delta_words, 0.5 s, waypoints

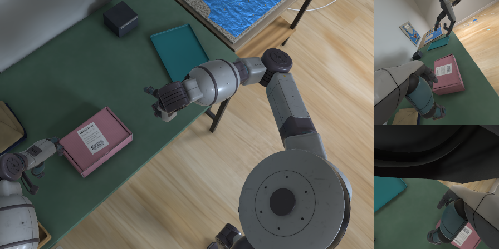R 19 1291 649, -56 58 59, 40 82 -42, 49, tips 21 11 153, 21 105 155, 9 55 93. L -328 1315 400, -1 100 1, -48 1 -88, 72, tips 21 -12 153, 30 -106 155, 6 -105 154. Base. Camera 1509, 11 91 39, 99 -11 0

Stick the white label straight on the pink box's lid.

R down 1 away 1 tipleft 1 open 1t500500500i500500500m500499500 L right 39 down 33 away 92 tipaway 4 cw 5 tipleft 3 close 37t500481500i500519500m500518500 B499500500
